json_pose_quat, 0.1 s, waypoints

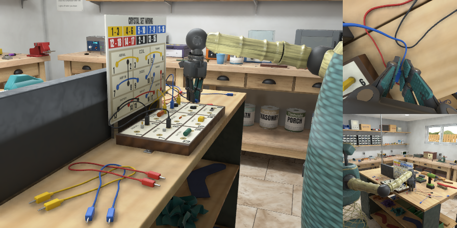R 765 -427 917, 5 -3 -100, -44 -90 0, 11. Base. Camera 52 684 1219, 57 -77 -27, -80 -60 2
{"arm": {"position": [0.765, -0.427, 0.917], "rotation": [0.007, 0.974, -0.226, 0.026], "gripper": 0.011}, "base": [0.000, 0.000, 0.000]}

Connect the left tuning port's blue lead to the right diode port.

{"arm": {"position": [0.763, -0.417, 0.943], "rotation": [0.053, 0.939, -0.306, 0.148], "gripper": 0.005}}
